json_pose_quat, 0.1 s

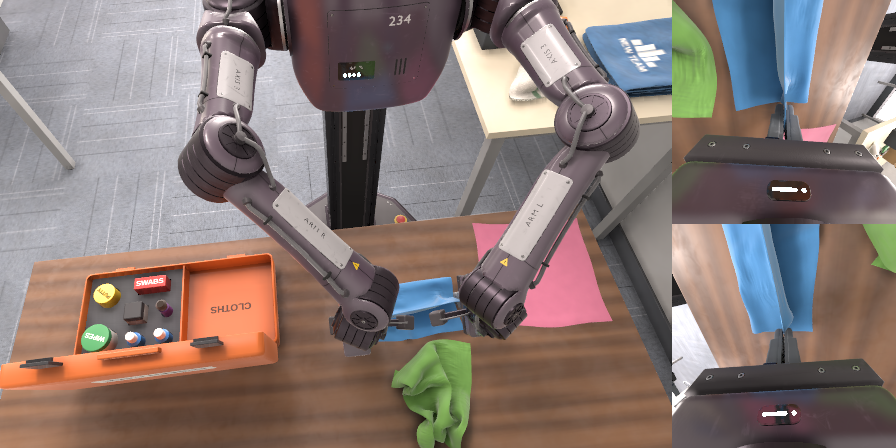R 481 -85 45, -33 1 -94, 94 -1 -33, 2. L 455 147 37, -47 0 -88, -88 0 47, 2. Base. Camera 770 -135 939, -50 5 -86, 12 99 -2
{"right": {"position": [0.481, -0.085, 0.045], "rotation": [0.119, -0.701, -0.693, 0.116], "gripper": 0.002}, "left": {"position": [0.455, 0.147, 0.037], "rotation": [0.170, 0.686, -0.686, -0.173], "gripper": 0.002}, "base": [0.000, 0.000, 0.000]}

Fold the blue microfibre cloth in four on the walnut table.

{"right": {"position": [0.490, -0.085, 0.032], "rotation": [0.128, -0.699, -0.692, 0.127], "gripper": 0.000}, "left": {"position": [0.460, 0.147, 0.029], "rotation": [0.182, 0.683, -0.682, -0.189], "gripper": 0.000}}
